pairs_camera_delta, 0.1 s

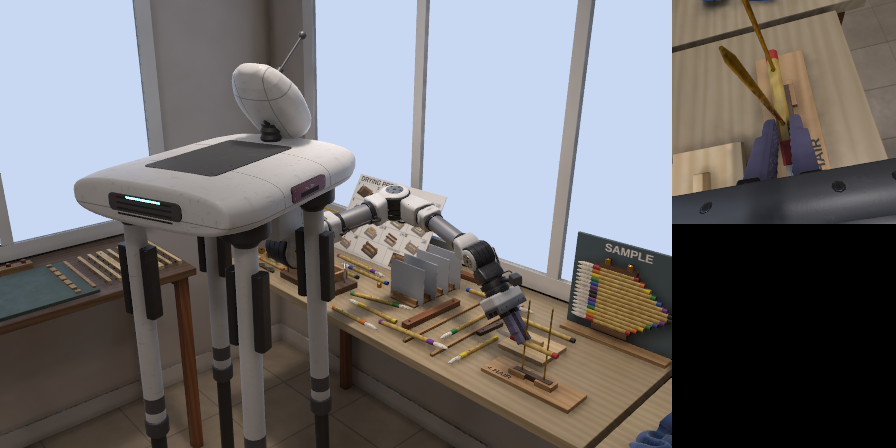R 455 277 1524, 43 88 -20, -75 22 -63, 13. Base. Camera 1665, -1 -94 -33

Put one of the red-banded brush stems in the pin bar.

position x=+0 y=+7 z=+3 rotation rx=+0.1 ry=+0.4 rz=+0.1 grip=-13
